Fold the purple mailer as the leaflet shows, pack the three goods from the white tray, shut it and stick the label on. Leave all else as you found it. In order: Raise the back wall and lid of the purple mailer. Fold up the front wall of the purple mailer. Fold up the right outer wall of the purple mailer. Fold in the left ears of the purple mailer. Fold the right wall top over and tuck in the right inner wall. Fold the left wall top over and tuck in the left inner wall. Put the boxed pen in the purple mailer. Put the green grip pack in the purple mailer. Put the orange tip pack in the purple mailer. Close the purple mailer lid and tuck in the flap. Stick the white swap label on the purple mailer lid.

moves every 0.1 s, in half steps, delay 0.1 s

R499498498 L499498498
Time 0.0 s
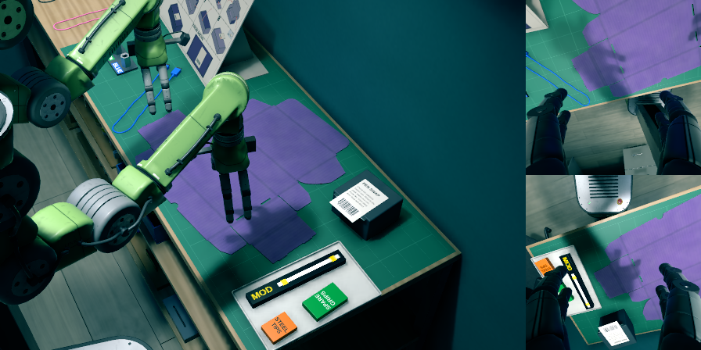C547 R485762480500600500475500597126t518426647i518574647m482574647r482426647e435714423 L439756555500600500524500403126t518574647i518426647m482426647r482574647e392714497

hold
Le501514502
Re500498500 Le504520503
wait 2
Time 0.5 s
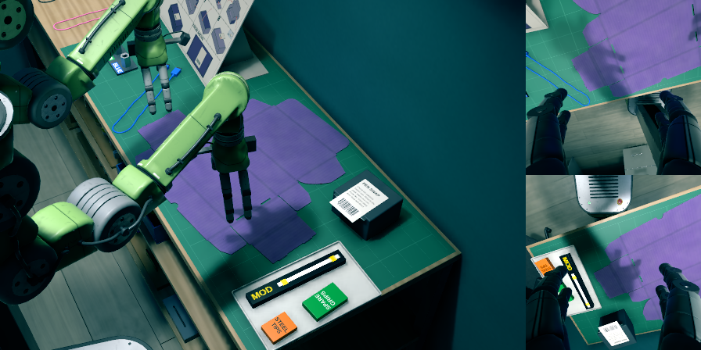C547 R485762480500600500475500597126t518426647i518574647m482574647r482426647e436713423 L439756555500600500524500403126t518574647i518426647m482426647r482574647e393716497

hold
R498500496
hold
hold
B495503505
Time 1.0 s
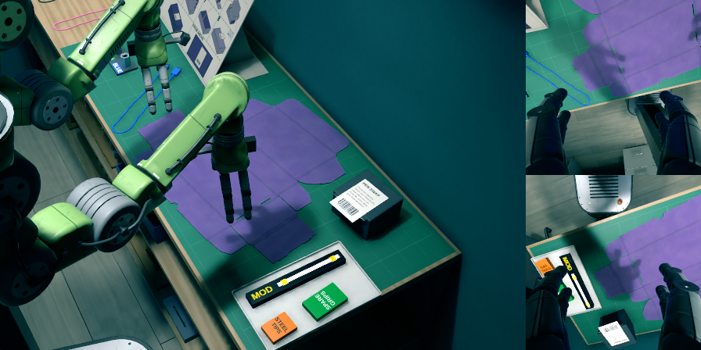C547 R485762480500600500475500597126t518426647i518574647m482574647r482426647e436713423 L439756555500600500524500403126t518574647i518426647m482426647r482574647e393716497

B484508514
B471514526
B459519536
B449524544
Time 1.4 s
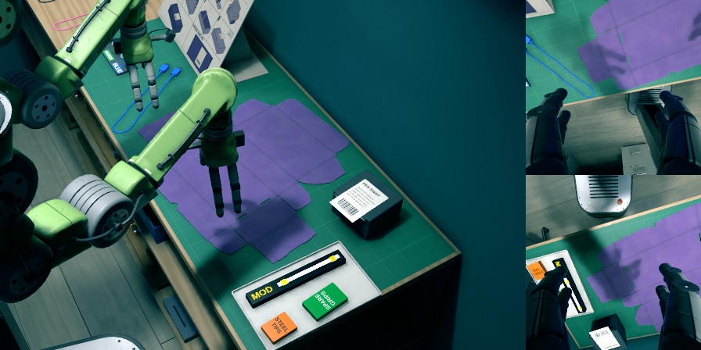C547 R476762487499600500471500596126t518426647i518574647m482574647r482426647e429713426 L426756559499600500529501404126t518574647i518426647m482426647r482574647e384716499

B443526549
B442527551
B444525550
B450523544
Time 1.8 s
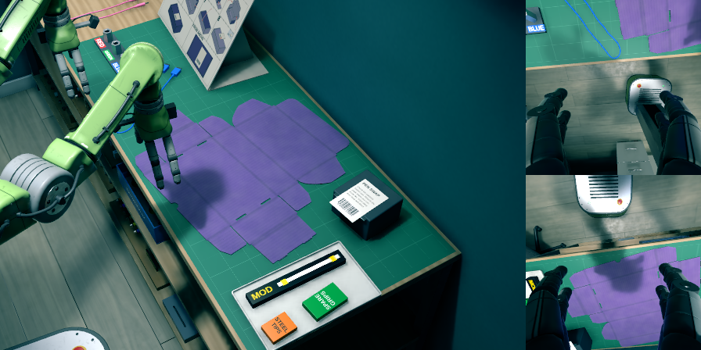C547 R436761506500600499456501590126t518426647i518574647m482574647r482426647e400713439 L376756570500600500544500410126t518574647i518426647m482426647r482574647e343716504

B460518535
B473513525
B486507514
hold
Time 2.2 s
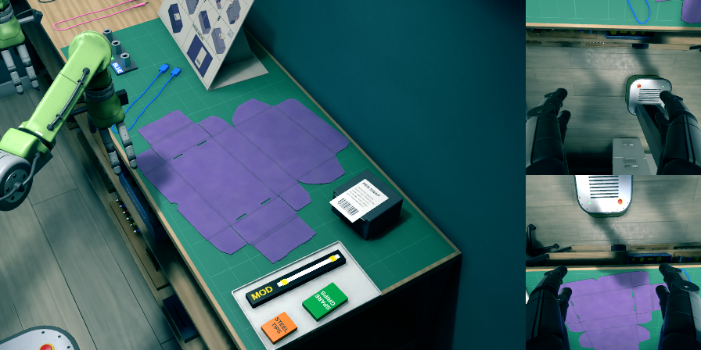C547 R417761512501600500449501586126t518426647i518574647m482574647r482426647e387713443 L352755571501600500551500414126t518574647i518426647m482426647r482574647e325716503

hold
hold
L499500498
hold
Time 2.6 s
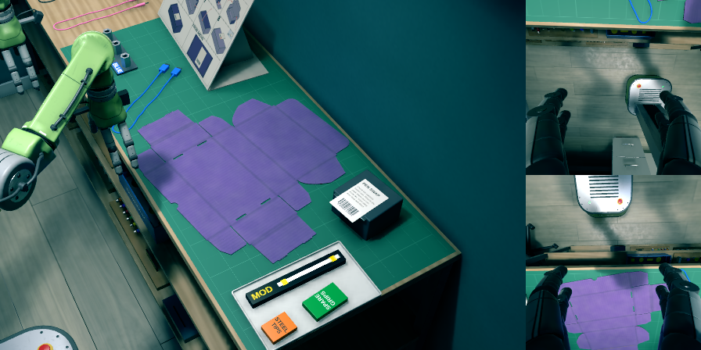C547 R419762513500600500449500586126t518426647i518574647m482574647r482426647e387713444 L354756571500600500550500414126t518574647i518426647m482426647r482574647e325716503

hold
hold
hold
hold
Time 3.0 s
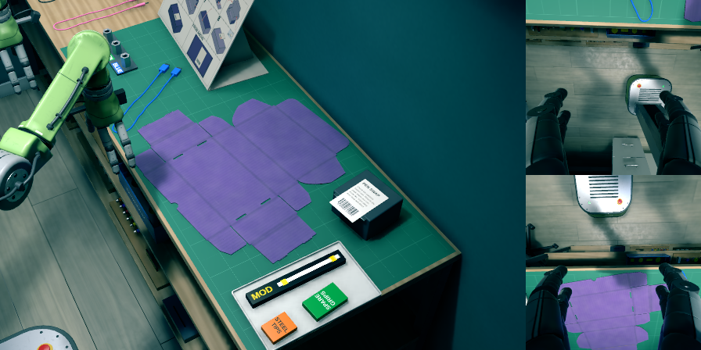C547 R418762512500600500449500586126t518426647i518574647m482574647r482426647e387713444 L353756571500600500551500414126t518574647i518426647m482426647r482574647e325716503

hold
hold
L508498498501498497500
L530502501501496493500
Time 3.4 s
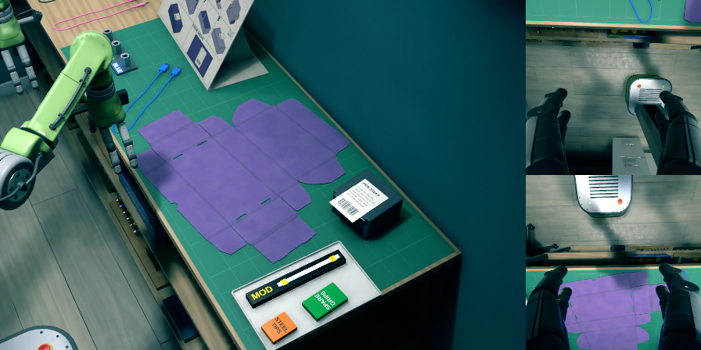C547 R418762513500600500449500586126t518426647i518574647m482574647r482426647e387713444 L354756571500600500551500414126t518574647i518426647m482426647r482574647e325716503

L558504505503492487500
L589506509505488479500
L620504512507486474500e521504521
L645502513506484468500e527500523
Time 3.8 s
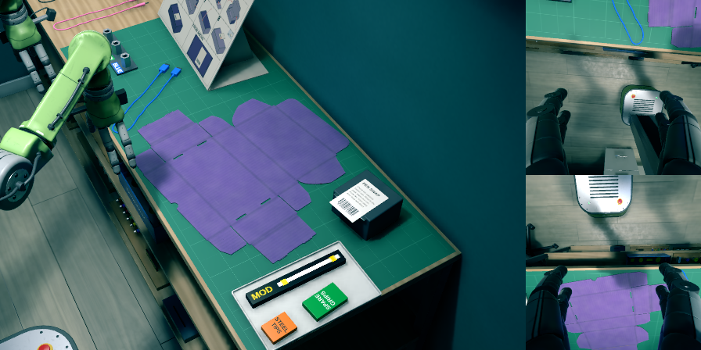C547 R418762513500600500449500586126t518426647i518574647m482574647r482426647e387713444 L371757574512599503557496418126t518574647i518426647m482426647r482574647e328717507

L664496511508482462500e531498523
L677488506510482457500e536500518
L686478502511482454500e541498515
L689468494510484453500
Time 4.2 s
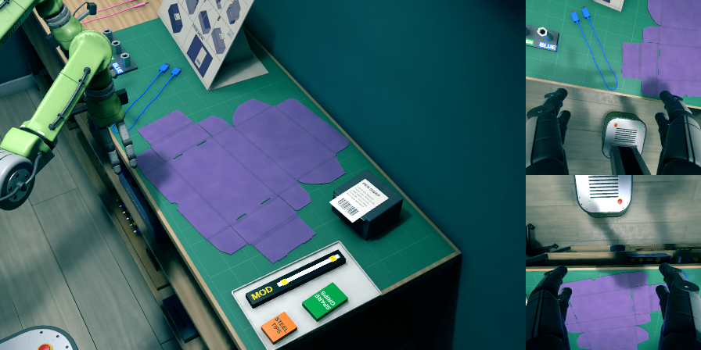C547 R418762513500600500449500586126t518426647i518574647m482574647r482426647e387713444 L407756576536593511564484425126t518574647i518426647m482426647r482574647e336716512

L683460486509486451500
L670452479507488452500e543500506
L652450474507490456500e540494500
L630452469506492462500e537494498
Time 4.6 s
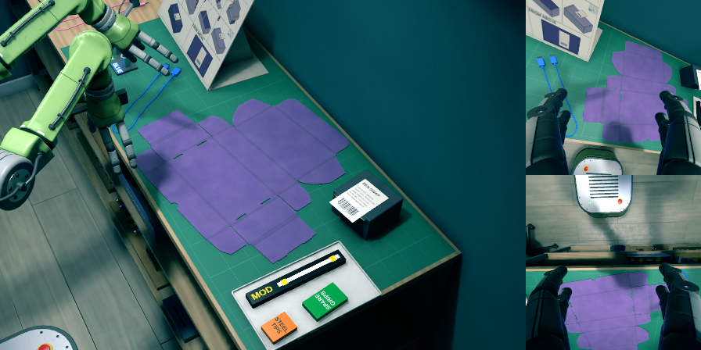C547 R418762513500600500449500586126t518426647i518574647m482574647r482426647e387713444 L439748574558579518564469429126t518574647i518426647m482426647r482574647e343716513

L603458469506496466500e530498497
L572464474503498474500
L540476482503498483500
L518486491
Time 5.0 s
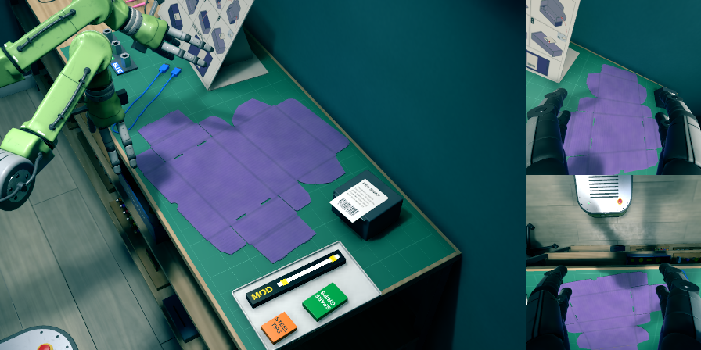C547 R418762512500600500449500586126t518426647i518574647m482574647r482426647e387714444 L459740569572565522559458430126t518574647i518426647m482426647r482574647e350715513

hold
hold
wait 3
L497498495
hold
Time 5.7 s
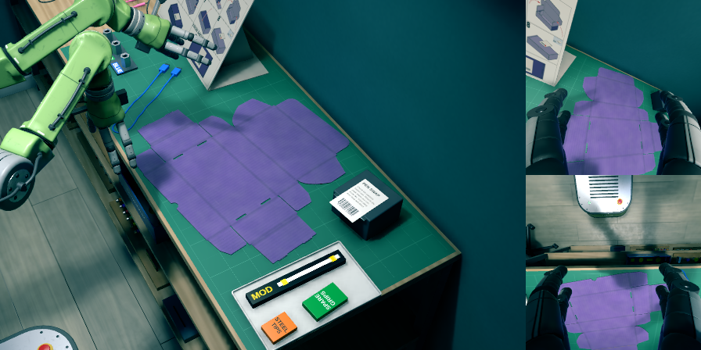C547 R418762513500600500449500586126t518426647i518574647m482574647r482426647e387714444 L460740568573564523558458430126t518574647i518426647m482426647r482574647e350715513

hold
hold
hold
R505500497501500497500
R521500497501500493500
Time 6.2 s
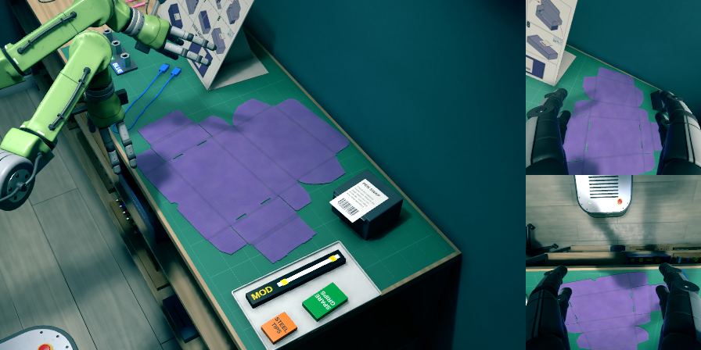C547 R418762512500600500449500586126t518426647i518574647m482574647r482426647e387714444 L460740568573564523558458430126t518574647i518426647m482426647r482574647e350715513

R538498495500498487500
R555496495501496479500
R570496492500496473500e508498503
R585492492499496467500e508496503
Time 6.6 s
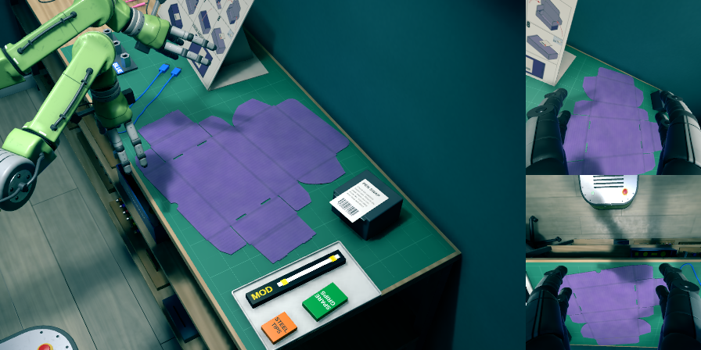C547 R428762512511599500448506585126t518426647i518574647m482574647r482426647e388714444 L460740568573564523558458430126t518574647i518426647m482426647r482574647e350715513

R600484491498494461500e510496502
R613476489498494454500e512500501
R624466485498492450500e511502499
R632454484495488445500e513502498
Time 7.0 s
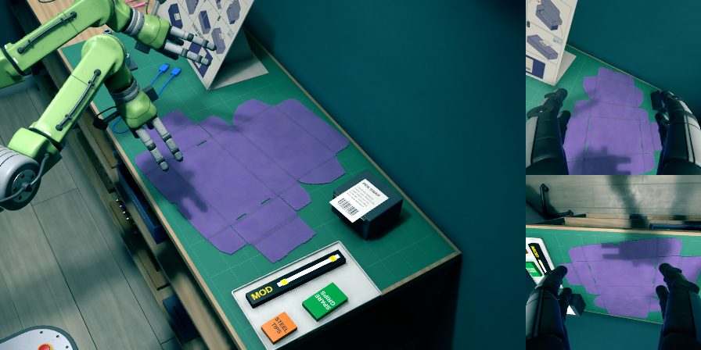C547 R446759511533594499448519583126t518426647i518574647m482574647r482426647e390713444 L460740568573564523558458430126t518574647i518426647m482426647r482574647e350715513

R639440483493486441500e514500497
R640426485491484436500e514500497
R635414485489482432500e516502497
R628402488486480431500e515502495
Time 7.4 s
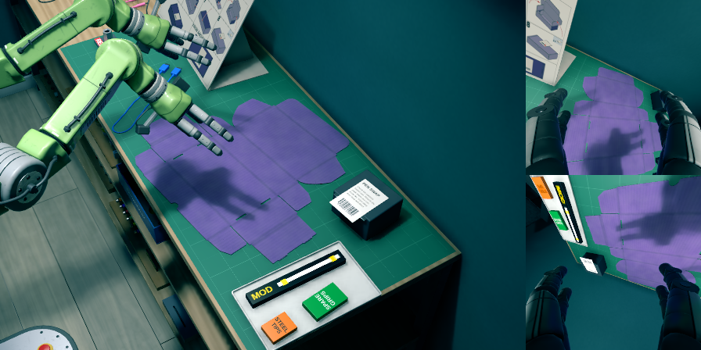C547 R479745508571570500454546576126t518426647i518574647m482574647r482426647e394713443 L460740568573564523558458430126t518574647i518426647m482426647r482574647e350715513

R617388493482476431500e517500494
R605380500476472429500e519500493
R589380508472470429500e519502493
R569384517468466431500e520502490
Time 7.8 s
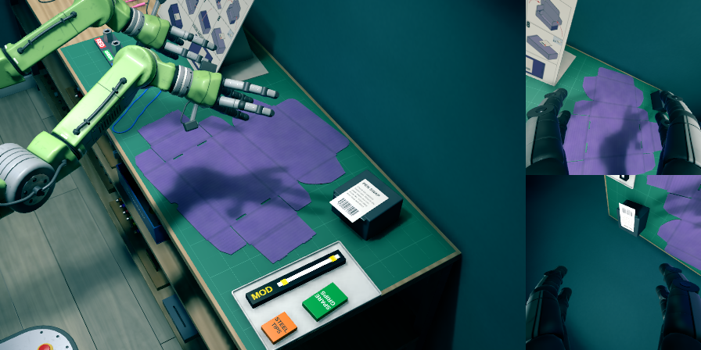C547 R501725507593537506468571563126t518426647i518574647m482574647r482426647e396712442 L460740568573564523558458430126t518574647i518426647m482426647r482574647e350715513

R552390528465464435500e520502490
R536402536462462436500e522500489
R521420543457460441500
R506438548453458445500
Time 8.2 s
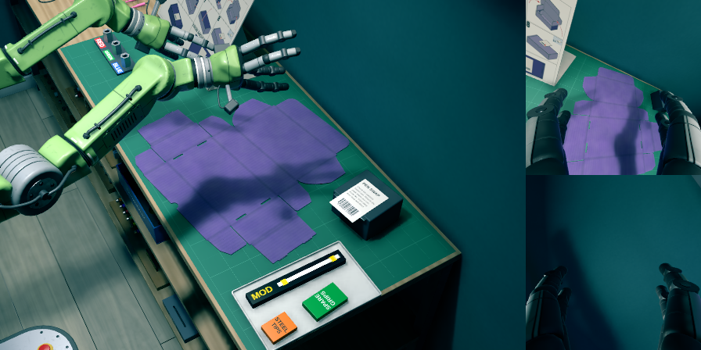C547 R513702513597497525493592537126t518426647i518574647m482574647r482426647e400712441 L460740568573564523558458430126t518574647i518426647m482426647r482574647e350715512

R493462550449458451500
R485484550447458455500
R480506546445458460500
R479528539441458467500e525494488
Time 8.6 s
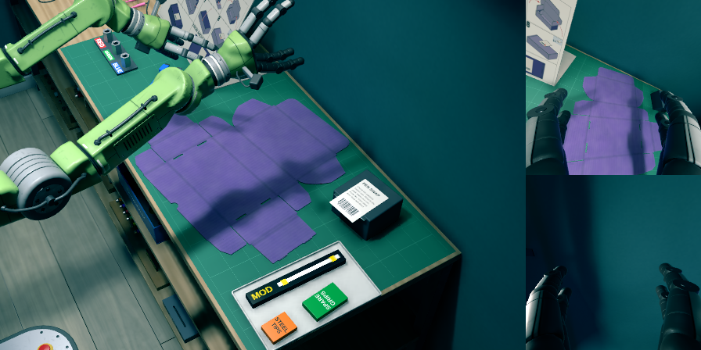C547 R513693525581480555521598505126t518426647i518574647m482574647r482426647e405712439 L460740568573564523558458430126t518574647i518426647m482426647r482574647e350715512

R478544529440460474500e526494489
R482560518440464478500e526494489
R486568503441466484500e527492491
R490578489441470489500e527490491
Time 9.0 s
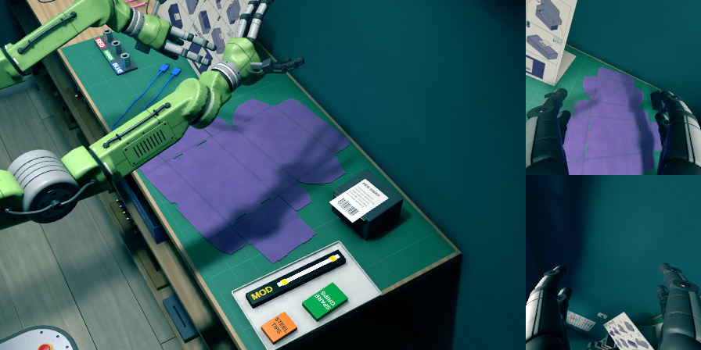C547 R509702532560494580542587475126t518426647i518574647m482574647r482426647e409711436 L460740568573564523558458430126t518574647i518426647m482426647r482574647e350715512

R495580476443474493500e525488492
R498578463445478496500e525488492
R501574453448482499500e523488493
R504566449452488502500e522488494
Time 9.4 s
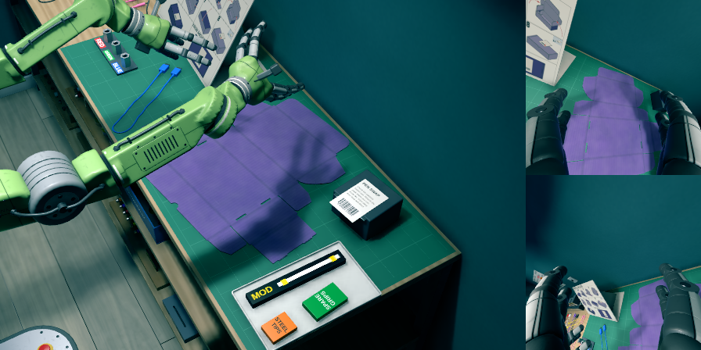C547 R507721527544528586555567450126t518426647i518574647m482574647r482426647e414709434 L460740568573564523558458430126t518574647i518426647m482426647r482574647e350715512

R507560445455490504500e521486497
R507552445460492504500e519486497 L497498499
R506542448466494503500e516488497
R502536454472496503500e513492498
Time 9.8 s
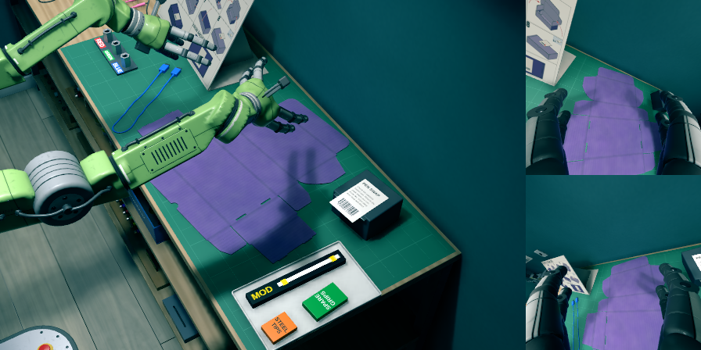C547 R509734516537553576558551436126t518426647i518574647m482574647r482426647e417707432 L460740568573564523558458430126t518574647i518426647m482426647r482574647e350715513

R503526461478498504500e511492499
R502516472484500503500e509494500
R501508484
R497502495496500500500
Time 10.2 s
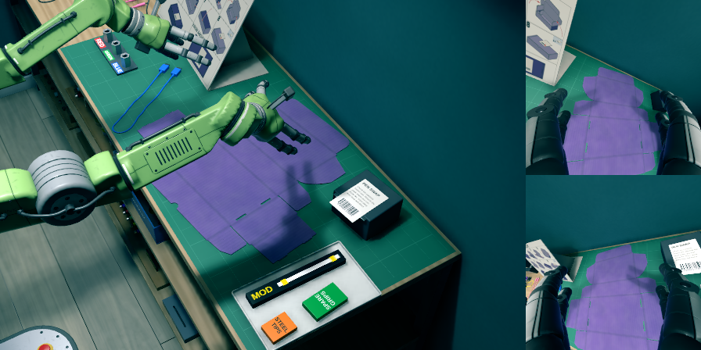C547 R510739509535564569558543431126t518426647i518574647m482574647r482426647e418707432 L460740568573564523558458430126t518574647i518426647m482426647r482574647e350715513

hold
R497498499
hold
hold
hold
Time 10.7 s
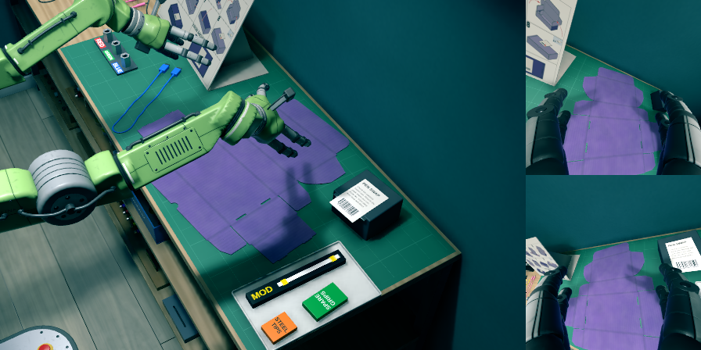C547 R510740509535564568558542430126t518426647i518574647m482574647r482426647e418707432 L460740568573564523558458430126t518574647i518426647m482426647r482574647e350715513

R495498498
R495496498
hold
hold
hold
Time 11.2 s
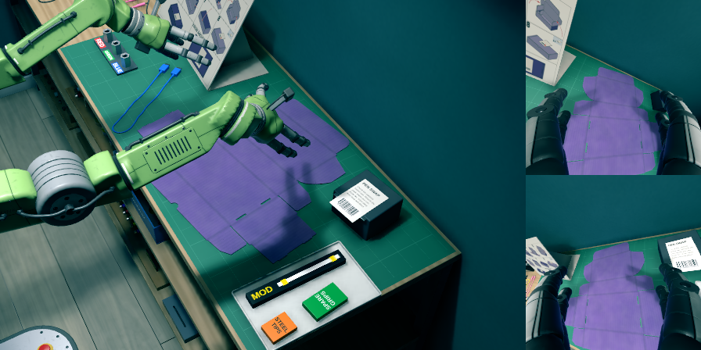C547 R509739509535564568558542430126t518426647i518574647m482574647r482426647e418707432 L460740568573564523558458430126t518574647i518426647m482426647r482574647e350715513

hold
R497506499 L497506499
R497518499e503520501 L497518499e504518503
R497534499e503536501 L497534499e504534503
R497546499e503546501 L499546498e504546503
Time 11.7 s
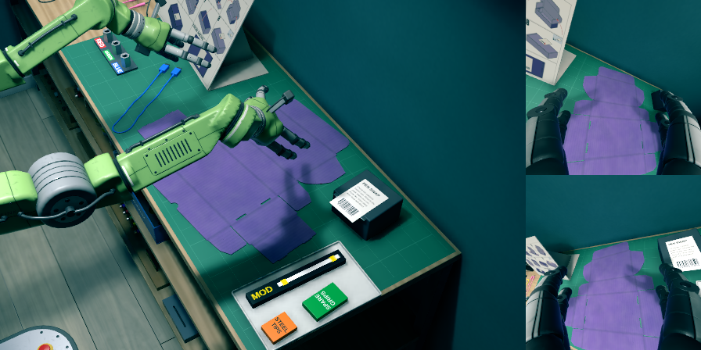C547 R509744509535564568558542430126t518426647i518574647m482574647r482426647e418710432 L460744568573564523558458430126t518574647i518426647m482426647r482574647e350719512

R499552498e503548501 L499552498e501546502
R497554499e503548501 L499554498e501548502
R497546499e503546501 L497546499e501546502
R497544499e503544501 L497542499e504546503
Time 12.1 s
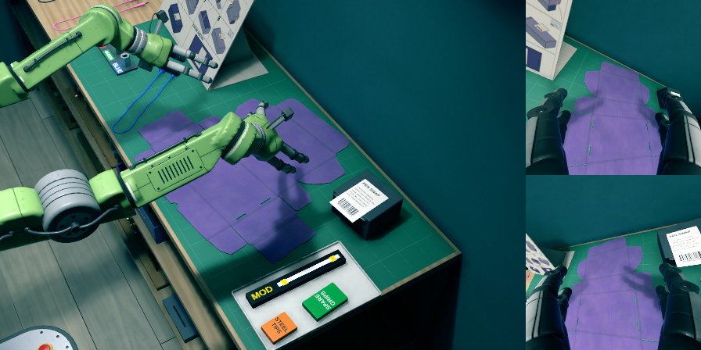C547 R509754509535564568558542430126t518426647i518574647m482574647r482426647e418720432 L460754568573564523558458430126t518574647i518426647m482426647r482574647e350728512

R496542497e503546501 L497544499e504546503
R499544498e503546501 L497546499e504546503
R499544498e503546501 L497544499e504546503
R499544498e503544501 L497544499e504546503
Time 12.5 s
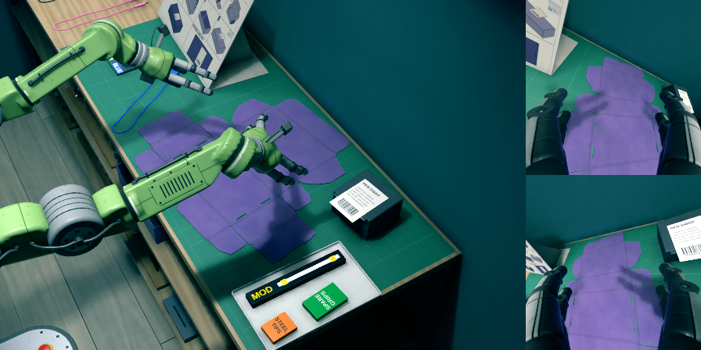C547 R509764508535564568558542430126t518426647i518574647m482574647r482426647e418730432 L460764568573564523558458430126t518574647i518426647m482426647r482574647e350738512

R497542499e503544501 L499542498e504546503
R497540499e503544501 L499540498e504544503
R497536499e503542501 L499536498e504542503
R497524499e504532503 L497524499e504534503
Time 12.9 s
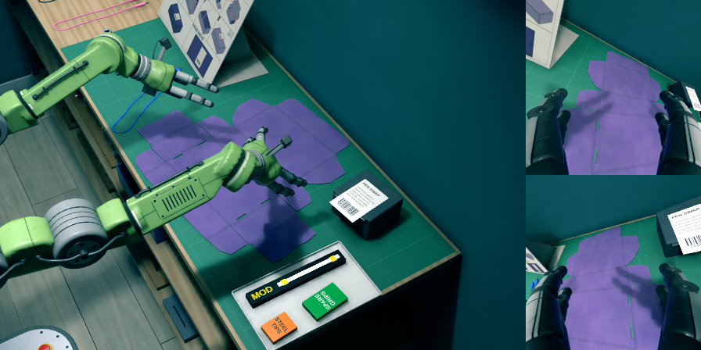C547 R509773508535564568558542430126t518426647i518574647m482574647r482426647e418739432 L460773568573564523558458430126t518574647i518426647m482426647r482574647e350747512

R497510499 L497510499
hold
hold
hold
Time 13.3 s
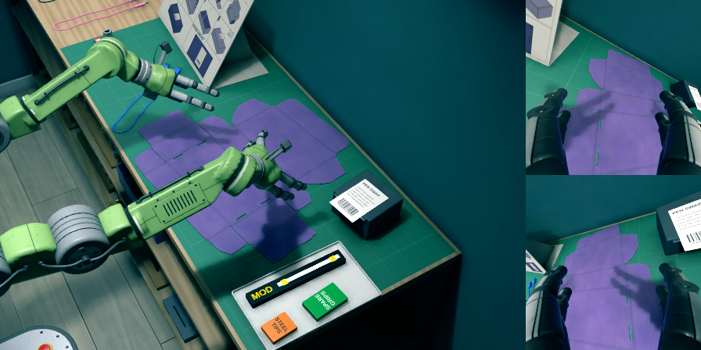C547 R509774508535564568558542430126t518426647i518574647m482574647r482426647e418741432 L460774568573564523558458430126t518574647i518426647m482426647r482574647e350749513

hold
R504510503 L503512505t500497500i500503500m500503500r500497500
R510522506 L505524511t500492500i500509500m500509500r500491500
R512530510 L505532515t500488500i500512500m500512500r500488500
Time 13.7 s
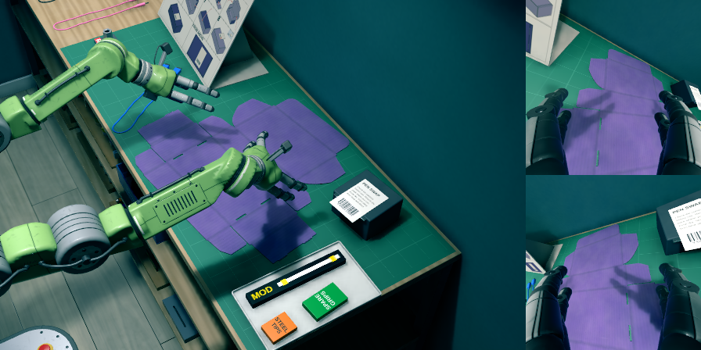C547 R510776509535564568558542430126t518426647i518574647m482574647r482426647e419741432 L460776569573564522558458430124t518570647i518430647m482430647r482570647e351750513

R512528512 L506532517t500490500i500511500m500511500r500489500
R512528510 L506534517t500492500i500511500m500511500r500489500
R511526508502500499500 L505532515t500494500i500511500m500511500r500489500
R511528508 L505530515t500495500i500504500m500504500r500496500
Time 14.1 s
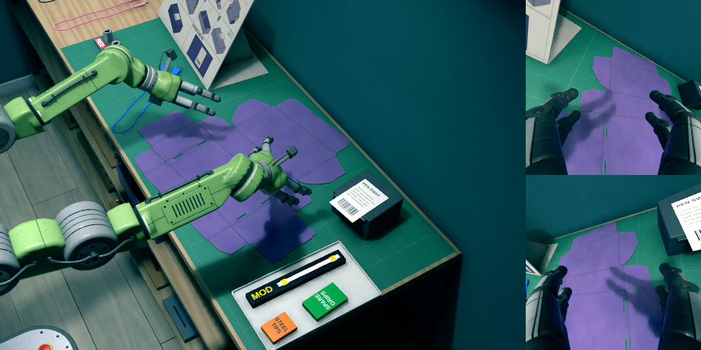C547 R513781511535564568558542430126t518426647i518574647m482574647r482426647e421741434 L462782572573564522558458430099t518558647i518443647m482443647r482557647e352751515

R511528508 L507530514499500498500t500494500i500504500m500504500r500496500
R511526508 L506532513t500499500i500505500m500505500r500495500
R511524508 L504530513t500489501i500524499m500524499r500475499
R509522509 L504526513t500499500i500501500m500501500r500499500
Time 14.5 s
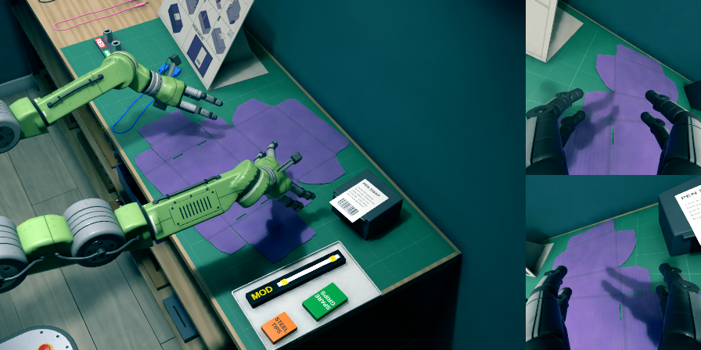C547 R515788513535564568558543431126t518426647i518574647m482574647r482426647e424741435 L464789575574564522558457430087t518553647i518451647m482451647r482549647e354751517

R508520507 L504522513t500494500i500505500m500505500r500495500
R507520505 L503522510t500502499i500490500m500490500r500511500
R506516504 L502518508
R504514503 L501516506
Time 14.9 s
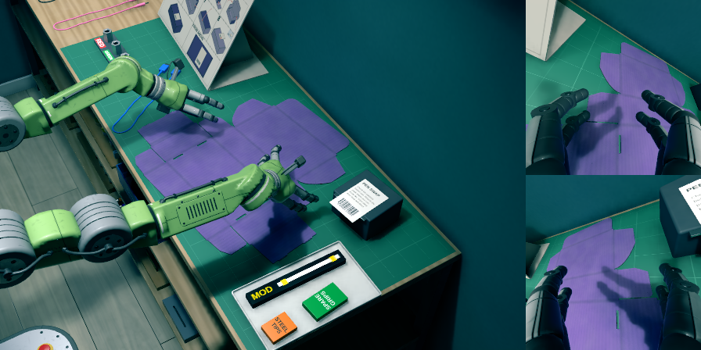C547 R518792515535564568558542431126t518426647i518574647m482574647r482426647e427740437 L465795578574564522558457431078t518549647i518455647m482455647r482546647e356752519

R504510503 L503512505
R500512500 L501516502
R497516499 L499516498
R487512500 L496510488
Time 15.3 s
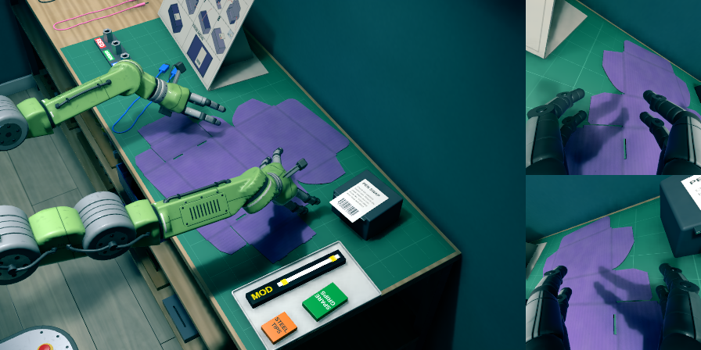C547 R518795516535564568558542430126t518426647i518574647m482574647r482426647e429740438 L466798579574564522558457430083t518550647i518451647m482452647r482550647e357752520

R474506497 L493508477m500498500
R459506485 L485508470
R451506468 L475508468
R446506458 L469508469m500496500
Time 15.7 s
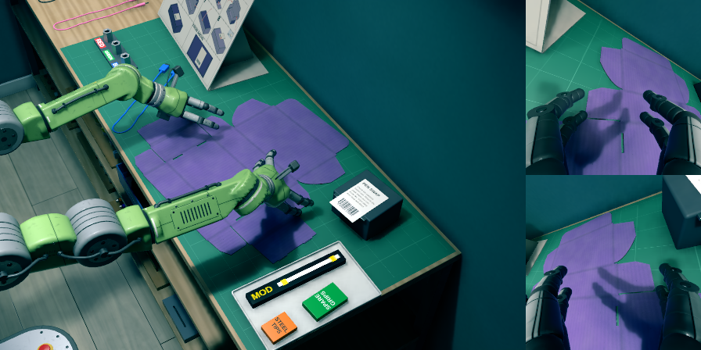C547 R512795513536564568559541430126t518426647i518574647m482573647r482426647e421745435 L463798575574564523558458430083t518550647i518451647m482453647r482550647e353754516

R445506456 L466506468
R445504456 L465506470
R446504458m500502499 L467508469m500495500
R446504458 L468508471m500494500
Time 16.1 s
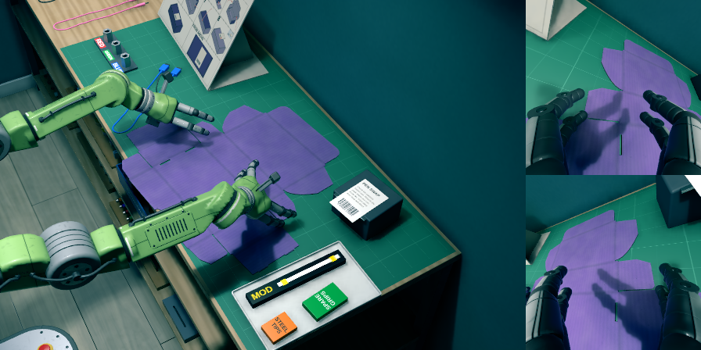C547 R502795504536564568558541430126t518426647i518574647m482573647r482426647e410751428 L457798569574564523558458430083t518550647i518451647m482452647r482550647e347757511

R448506459 L468508471m500494499
R451506459m500502499 L468508471
R453504463m500503499 L471508472m500494499
R454504465 L472508474m500493500
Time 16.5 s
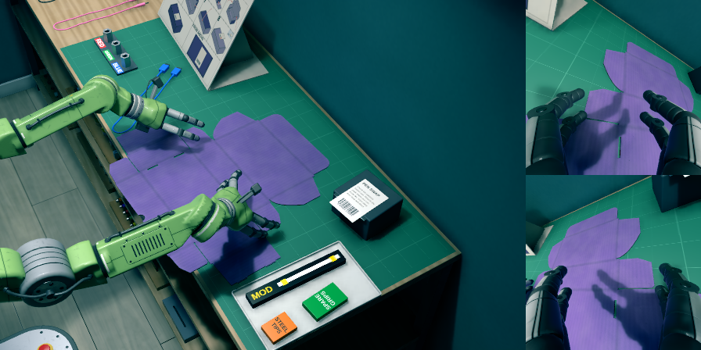C547 R493795497536564568559541430126t518426647i518574647m482572647r482426647e402754423 L452798565574563523558458430083t518550647i518451647m482451646r482550647e342758508

R457504468m500504499 L475508477
R463506471 L476508478
R469506473 L478508482
R473506477 L481508485
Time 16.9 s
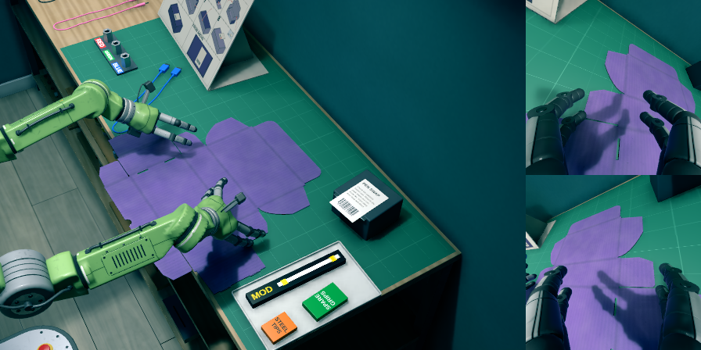C547 R485795491536564568559542430126t518426647i518574647m482573647r482426647e392757417 L447798560574564523558458430083t518550647i518451647m482451647r482550647e336759504

R475506481m500504498 L485508487
R482506486m500505498 L488508490m500493500
R487506491 L489508492
R493506495
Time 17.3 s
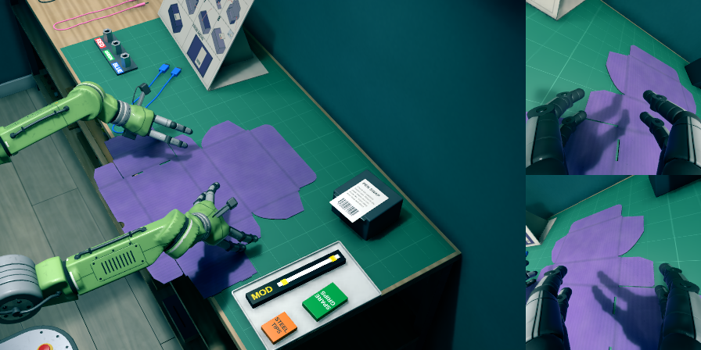C547 R482795488536564568559542430126t518426647i518574647m482572647r482426647e389757416 L445798559574564523558458430083t518550647i518451647m482451647r482550647e335759503

Rm500506498 Lm500492499
Rm500506497
R496506497
R496504497 L496506497
R501492497m500507497 L496494502498500501500
R512480496504502504500 L497480499499506498500t500497500i500502500m500499500r500498500
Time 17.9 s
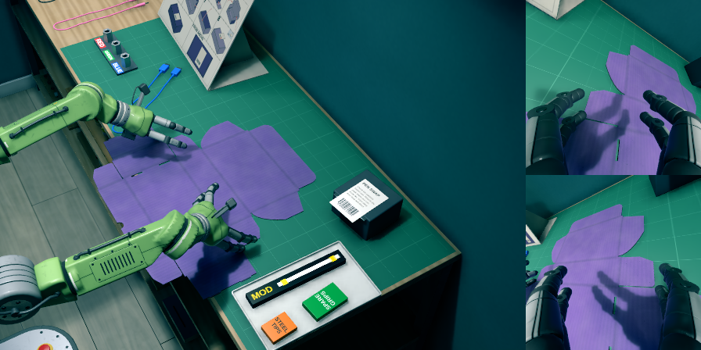C547 R482795488536564568559542431126t518426647i518574647m482573647r482426647e388757416 L445798558574564522558458430083t518550647i518451647m482451647r482550647e334759502

R542472499526508512500 L493482472504528489500t500491500i500507500m500509500r500493500
R572472500548512521500m500498501 L488492439509550478500t500489500i500511500m500513500r500489500
R585474500565516528500m500496502 L483504415511564472500i500504500m500512500
R586476498573518535500m500496502 L482502409511568468500i500505500m500505500r500496500
